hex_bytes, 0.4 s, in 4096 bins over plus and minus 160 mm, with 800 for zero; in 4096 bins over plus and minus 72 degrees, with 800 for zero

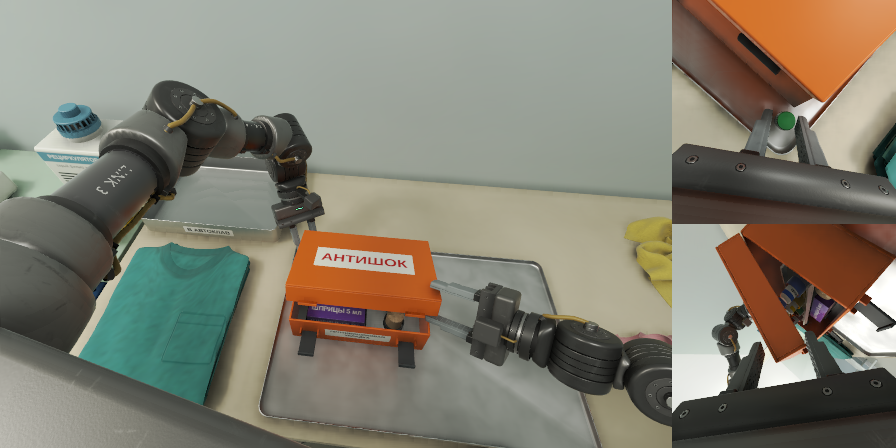R 175 526 262, -76 35 55, -7 79 -60, 52. L -69 651 472, 21 87 -46, -91 0 -41, 30. Base. Camera 689, 0 77 64, 100 0 0

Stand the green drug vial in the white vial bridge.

80080080080080080086C7FE80380B800800800C83800800800
